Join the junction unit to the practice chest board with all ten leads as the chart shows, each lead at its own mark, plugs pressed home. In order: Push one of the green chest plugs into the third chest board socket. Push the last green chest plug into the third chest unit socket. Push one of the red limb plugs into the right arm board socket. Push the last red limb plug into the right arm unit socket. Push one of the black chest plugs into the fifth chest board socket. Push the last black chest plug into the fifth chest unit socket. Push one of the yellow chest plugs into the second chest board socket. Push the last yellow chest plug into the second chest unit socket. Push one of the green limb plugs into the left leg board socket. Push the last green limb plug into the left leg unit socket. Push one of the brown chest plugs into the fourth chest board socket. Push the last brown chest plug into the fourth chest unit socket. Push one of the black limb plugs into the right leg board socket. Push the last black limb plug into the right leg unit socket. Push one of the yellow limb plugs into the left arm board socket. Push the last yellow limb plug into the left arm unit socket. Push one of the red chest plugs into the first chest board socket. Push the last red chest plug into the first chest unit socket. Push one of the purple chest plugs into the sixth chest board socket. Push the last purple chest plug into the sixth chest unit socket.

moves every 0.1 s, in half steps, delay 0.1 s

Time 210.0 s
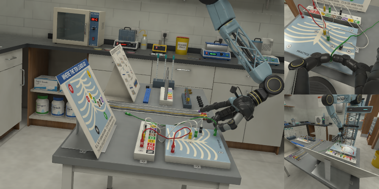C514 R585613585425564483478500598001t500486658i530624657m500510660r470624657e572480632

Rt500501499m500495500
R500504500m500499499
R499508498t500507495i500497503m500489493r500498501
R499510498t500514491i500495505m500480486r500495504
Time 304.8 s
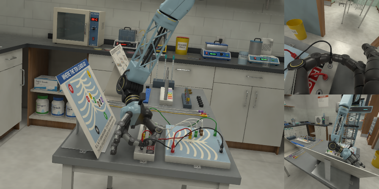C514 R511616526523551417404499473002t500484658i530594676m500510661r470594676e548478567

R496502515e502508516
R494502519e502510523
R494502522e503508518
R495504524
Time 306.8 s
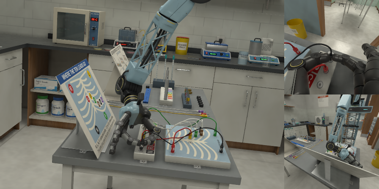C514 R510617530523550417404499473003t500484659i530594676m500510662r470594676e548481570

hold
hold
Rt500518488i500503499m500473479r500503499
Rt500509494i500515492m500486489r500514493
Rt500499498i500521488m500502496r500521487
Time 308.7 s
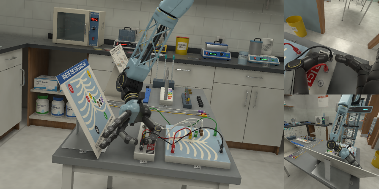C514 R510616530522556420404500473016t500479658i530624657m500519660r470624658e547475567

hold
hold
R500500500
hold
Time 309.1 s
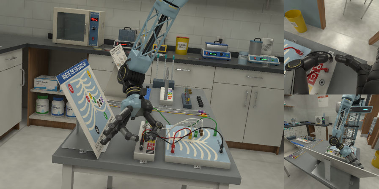C514 R511613530521563425404500473016t500479658i530624657m500519660r470624658e546467562

hold
hold
Rt500503500m500497500
Rt500505500m500495500
hold
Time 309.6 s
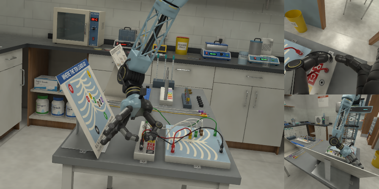C514 R511613529522563425404500472015t500480658i530624657m500519660r470624658e546467562

Rt500504500m500495500
Rt500503500m500495500
Rt500503500m500495500
Rt500504500m500495500
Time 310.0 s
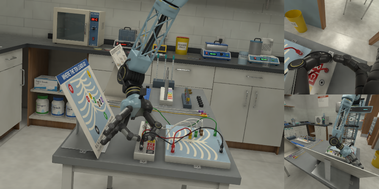C514 R511613529522563425404500472005t500485658i530624657m500513660r470624658e546467562

Rt500504500m500495500
R500502500t500501500m500499500
R500508497t500504497i500498502m500494496r500499500
R500514497i500495504m500492496r500498502
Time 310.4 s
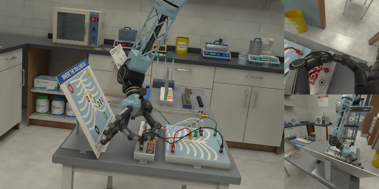C514 R511613529522563425404500472000t500487659i530624657m500510661r470624658e546467562

R500516497t500505497i500493506m500491496r500497502
R502518499i500493505m500491496r500499501
R500520497t500506497i500494504m500490495r500499501
R499514498t500507497i500495503
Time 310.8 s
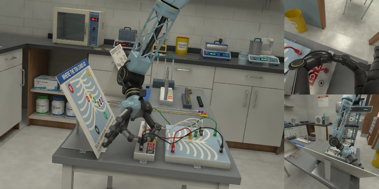C514 R511615529522563425404500472000t500486658i530618662m500510660r470618663e546469562

R500514500i500497503m500489494r500499500
R500514503
R501514504t500508496i500497502m500487493r500499501
Rt500509496r500494504
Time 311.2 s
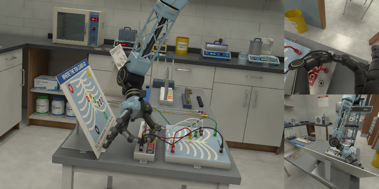C514 R511615529522563425404500472000t500486658i530614666m500510660r470617664e546469562

R500514503
Rt500510495i500498501m500485492r500497502
Ri500498502r500496502
Ri500497502m500484491
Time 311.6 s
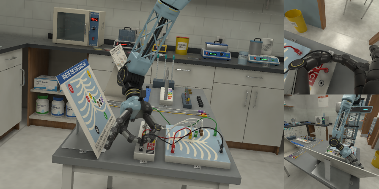C514 R511615529522563425404500472000t500486658i530610668m500510660r470612667e546469562

R500514503r500496502
R500510503t500506497i500503498m500490494r500503498
R500504503t500496499i500512492m500503498r500510493
R500496503t500490500i500516488m500512500r500516489e500490507
R500486503t500489501i500512490m500514501r500513490
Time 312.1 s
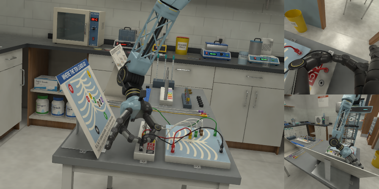C514 R511615529522563425404501472001t500486657i530612667m500510659r470612667e546469562

R500466503500500500500t500490501
R498448507t500496500m500504500
R495432524
R496424545503502500500r500503497
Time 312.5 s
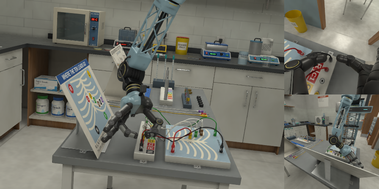C514 R510609530521563425404500473024t500475658i530624657m500523660r470621661e546463562

R516432570508514501500r500503497e507408530
R539446583514526505500e513394545
R560460595519536506500r500503497e519390546
R567468602524544505500r500503497
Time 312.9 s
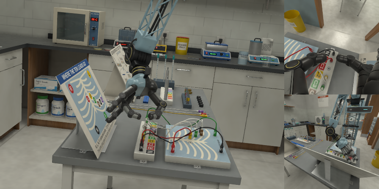C514 R513596542513567427402500482024t500475657i530624657m500522660r470619662e548445568

R572478606527548503500r500503497
R576488611528548502500r500503497
R576496618528546497500
R576500621526544496500
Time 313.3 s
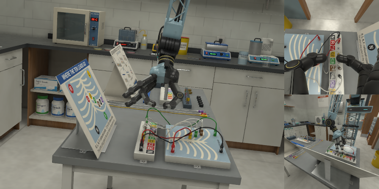C514 R526591564488579440401496514024t500475657i530624657m500522660r470617664e553426577

R573502620525544494500
R573502617525544494500
R573504617526544491500r500506495
R570506617525542490500
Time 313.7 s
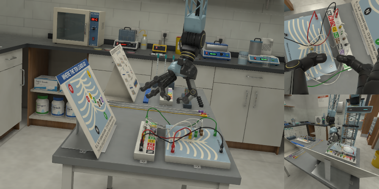C514 R541591589475588460410495544024t500475657i530624657m500522660r470616665e557418586

R569506618522542489500e507498520
R567508619521542487500r500505496e504506519
R567510619519542486500r500505496e504508522
R566510620518540484500r500505496e503512528
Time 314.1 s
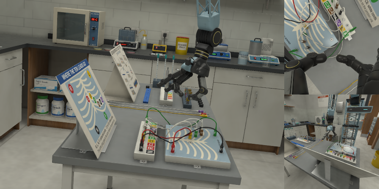C514 R556592613474595482427492568024t500475657i530624657m500522660r470619662e559417592

R567512619518540484500r500504496
R566512620515538484500
R566520620515538484500r500503497
R563528620514536485500r500505496e513534562
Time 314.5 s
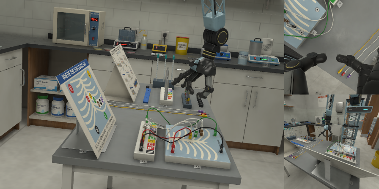C514 R570594637481598499447491584024t500475657i530624657m500522660r470622660e561419600

R557544609509530486500r500503497e509550560
R548562596508524487500r500502498e505568558
R540572575507520490500e503576552
R528568556505514494500e501570539
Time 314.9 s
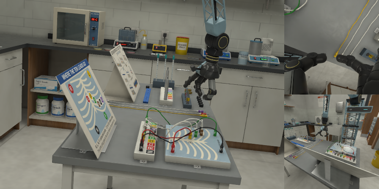C514 R583603659492599509466489593024t500475657i530624657m500522660r470624657e564428614

R517554537505508496500e498558521
R509538523503504498500e497542512
R504520512e498524507
Re497512500
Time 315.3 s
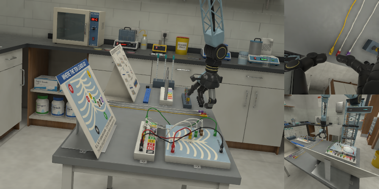C514 R587614668497599512472488595024t500475657i530624657m500522660r470625657e565439621

hold
hold
hold
R501510502500502500500
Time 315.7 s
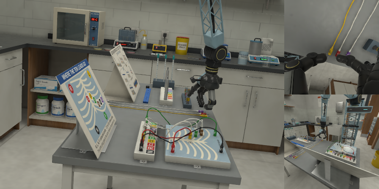C514 R587615669497599512473488595024t500475657i530624657m500522660r470625657e565440621

R501520502
R501536502500502500500
R500546500500502500500
R500546500
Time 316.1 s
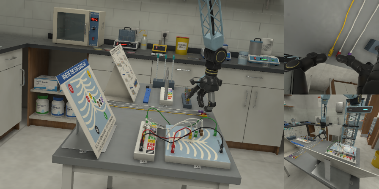C514 R588619669497599512474488596024t500475657i530624657m500522660r470625657e565444622

R500536500e492542496
R500524500
R502518499
R499510496
